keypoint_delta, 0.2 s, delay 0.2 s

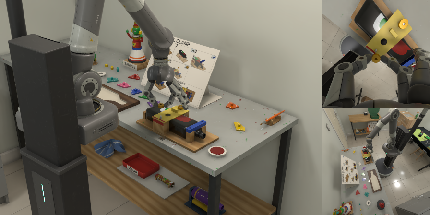R -8 801 1654, 0 100 0, 99 0 -11, 24, tips 0 -25 176, 30 107 170, 0 22 178, -30 106 170. Base. Camera 950, 0 45 89, 100 1 0

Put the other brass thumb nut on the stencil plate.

R499539500515501499485501502t500505499i500494503m500491497r500495503 B500500500
